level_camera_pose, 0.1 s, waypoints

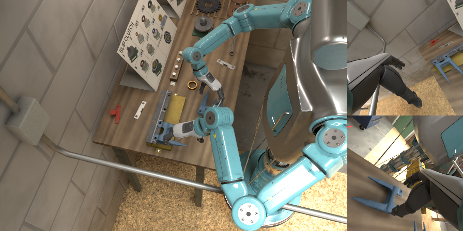R 102 1289 797, -9 98 -17, 83 -2 -56, 75, tips 15 1 125, 21 92 125, 5 92 125. L -14 1087 495, 0 100 0, 100 0 -3, 96, tips 15 12 123, 21 -106 124, 4 -106 125. Base. Camera 2256, -4 88 48, 100 5 0
R525822449491598483583498444075t500500500i500500500m500500500 L497772374500600500600500497096t500500500i500500500m500500500 B500500500

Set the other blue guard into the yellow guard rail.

R526824450491598480591500459096t500486498i500513499m500514500
